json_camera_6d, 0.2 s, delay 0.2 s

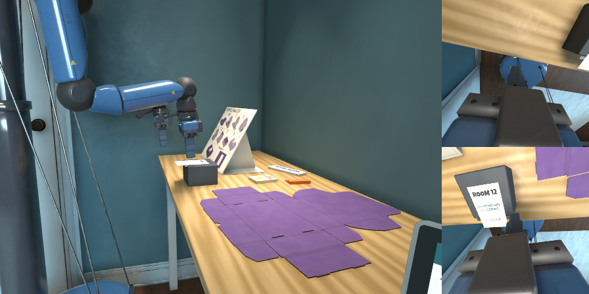R -105 25 1031, 5 96 29, 31 26 -91, 0. L -244 -12 1272, 7 99 16, 31 13 -94, 0. Base. Camera 309, 0 -99 -16
{"right": {"position": [-0.105, 0.025, 1.031], "rotation": [0.950, -0.134, 0.282, 0.308, 0.265, -0.914], "gripper": 0.000}, "left": {"position": [-0.244, -0.012, 1.272], "rotation": [0.949, -0.118, 0.292, 0.306, 0.126, -0.944], "gripper": 0.000}, "base": [0.000, 0.000, 0.000]}

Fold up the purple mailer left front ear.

{"right": {"position": [-0.103, 0.027, 1.027], "rotation": [0.950, -0.132, 0.281, 0.308, 0.270, -0.912], "gripper": 0.001}, "left": {"position": [-0.242, -0.012, 1.268], "rotation": [0.949, -0.117, 0.292, 0.307, 0.132, -0.943], "gripper": 0.000}, "base": [0.016, -0.080, 0.008]}
